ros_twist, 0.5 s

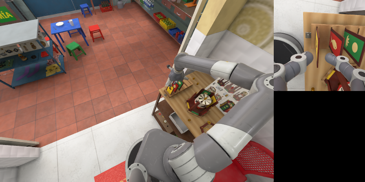R 617 125 178, 8 -6 -100, 81 -58 10, 23, tips 0 -24 176, 30 122 160, 0 22 178, -30 125 157. Base. Camera 23 184 925, 47 22 -86, 41 -91 -1

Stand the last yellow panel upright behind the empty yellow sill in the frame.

twist: {linear: {x: 0.000, y: 0.000, z: -0.035}, angular: {x: 0.00, y: 0.00, z: 0.00}}
gripper: {position: 0.008}
thumb: {thumb_x: 0.000, thumb_y: 0.011, thumb_z: 0.000}
index: {index_x: 0.000, index_y: 0.000, index_z: 0.000}
middle: {middle_x: 0.000, middle_y: -0.016, middle_z: 0.000}
ring: {ring_x: 0.000, ring_y: 0.000, ring_z: 0.000}
cmd_vel: {linear: {x: 0.000, y: 0.000}, angular: {z: 0.000}}
